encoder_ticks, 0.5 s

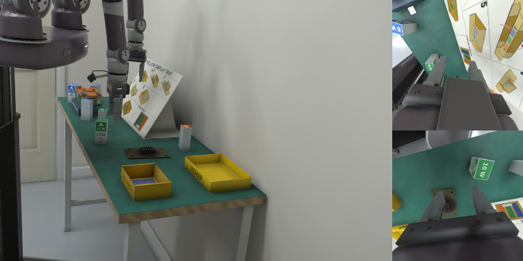R joints -61 50 33 85 1 13 35, 242 140 933, -1 -1 -100, -42 91 -1, 61. L joints 51 30 33 110 -1 8 40, 255 430 1017, 0 0 -100, 100 0 0, 54. Torso joints 900. Base. Camera 539 -1290 1367, 0 95 -31, 99 3 10
1355,2613,2420,3014,2054,2201,2450,61,2627,2384,2422,3294,2032,2136,2506,54,900,0,0,2048

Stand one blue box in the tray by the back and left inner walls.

1349,2614,2418,3012,2049,2203,2461,61,2633,2386,2422,3293,2043,2137,2489,54,900,-24,43,2049
